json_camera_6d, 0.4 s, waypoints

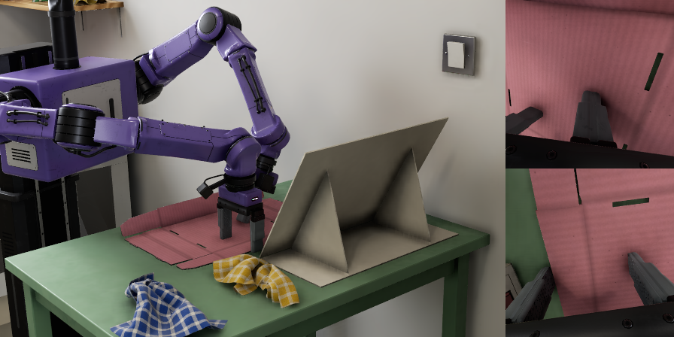R -26 157 1832, 1 95 30, -67 -22 71, 94. L -22 116 1967, -31 95 0, 74 23 64, 0. Base. Camera 685, -3 -96 -28
{"right": {"position": [-0.026, 0.157, 1.832], "rotation": [-0.744, 0.213, -0.634, -0.668, -0.216, 0.712], "gripper": 0.094}, "left": {"position": [-0.022, 0.116, 1.967], "rotation": [-0.604, -0.199, 0.772, 0.735, 0.234, 0.636], "gripper": 0.000}, "base": [0.000, 0.000, 0.000]}

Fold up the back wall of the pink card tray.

{"right": {"position": [-0.028, 0.158, 1.836], "rotation": [-0.742, 0.211, -0.636, -0.670, -0.223, 0.708], "gripper": 0.094}, "left": {"position": [-0.022, 0.130, 1.972], "rotation": [-0.604, -0.206, 0.770, 0.736, 0.228, 0.638], "gripper": 0.000}, "base": [0.000, 0.000, 0.000]}
